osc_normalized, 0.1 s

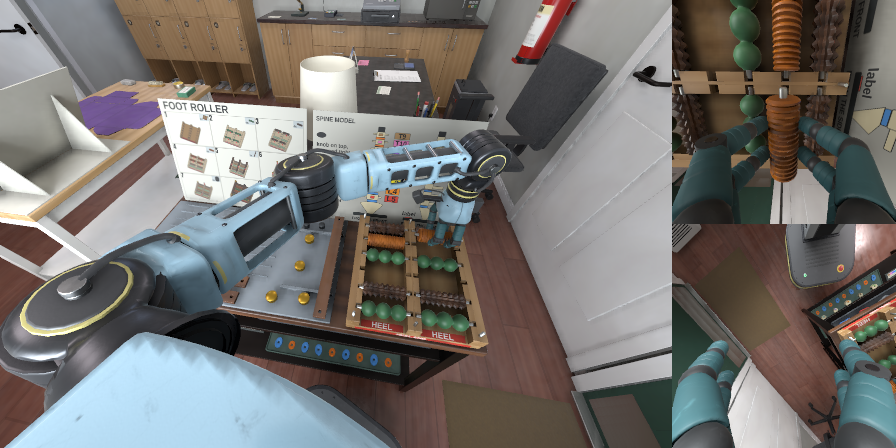R 316 -303 263, 0 0 -100, 16 99 0, 112, tips 19 -66 131, 19 66 131, -19 66 131, -19 -66 131. L 558 30 94, -1 1 -100, 92 40 -1, 28, tips 19 21 131, 19 -23 131, -19 -22 131, -19 22 131. Base. Head 33 49. Camera 119 40 549, 55 36 -75, 55 -84 0

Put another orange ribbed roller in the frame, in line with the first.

[0.000, 0.000, 0.000, 0.000, 0.000, 0.000, -1.00, 0.000, 0.000, 0.000, 0.000, 0.000, 0.000, 0.000, 0.000, 0.000, 0.000, 0.000, 0.000, 0.000, -0.002, -0.009, 0.000, 0.000, 0.000, 0.77, 0.000, 0.000, 0.000, 0.000, 0.000, 0.000, 0.000, 0.000, 0.000, 0.000, 0.000, 0.000, 0.000, 0.000, 0.000, 0.000, 0.000]
